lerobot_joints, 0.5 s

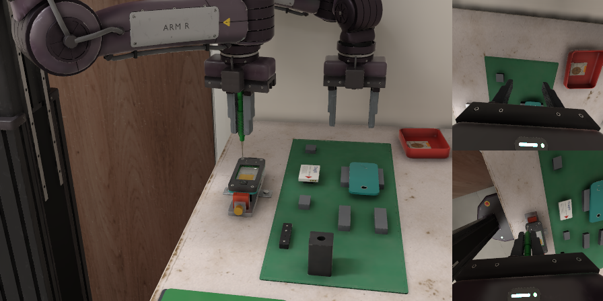R joints 4 -4 -43 85 -71 -90 -145, 283 73 103, 0 0 -100, 99 -17 0, 13. L joints 10 8 -1 74 -53 -80 -37, 470 216 65, 0 0 -100, 100 1 0, 62. Torso joints 889. Base. Camera 465 -847 496, -20 88 -42, 98 21 -4
{"right_j1.pos": 3.8, "right_j2.pos": -3.6, "right_j3.pos": -43.3, "right_j4.pos": 85.2, "right_j5.pos": -71.5, "right_j6.pos": -90.1, "right_j7.pos": -145.5, "right_grip.pos": 12, "left_j1.pos": 9.9, "left_j2.pos": 8.0, "left_j3.pos": -1.1, "left_j4.pos": 74.1, "left_j5.pos": -53.4, "left_j6.pos": -79.7, "left_j7.pos": -36.8, "left_grip.pos": 56, "t1.pos": 888.5, "forward.pos": 0.0, "left.pos": 0.0, "turn_left.pos": 0.0}

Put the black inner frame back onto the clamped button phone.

{"right_j1.pos": 2.4, "right_j2.pos": -4.9, "right_j3.pos": -41.2, "right_j4.pos": 85.9, "right_j5.pos": -72.7, "right_j6.pos": -92.2, "right_j7.pos": -146.3, "right_grip.pos": 0, "left_j1.pos": 9.9, "left_j2.pos": 8.0, "left_j3.pos": -1.1, "left_j4.pos": 74.1, "left_j5.pos": -53.4, "left_j6.pos": -79.7, "left_j7.pos": -36.8, "left_grip.pos": 56, "t1.pos": 888.6, "forward.pos": 0.0, "left.pos": 0.0, "turn_left.pos": 0.0}
